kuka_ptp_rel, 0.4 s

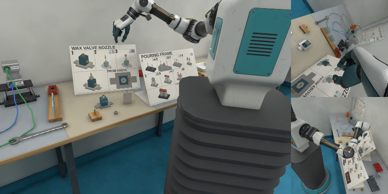R joints 22 68 103 81 -76 -41, 485 -471 1152, 24 -23 -94, 66 75 -1, 13, tips 15 27 124, 16 67 126, 6 44 74, -10 40 66, -21 39 60. Torso joints 436. Base. Camera 194 587 1382, 11 -88 -47, -99 -15 5

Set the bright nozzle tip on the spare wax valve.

PTP_REL {A1 -0.25, A2 0.37, A3 0.00, A4 0.34, A5 0.36, A6 -0.04}
SET_base({forward 34.1, left 43.3, turn_left -3.10})
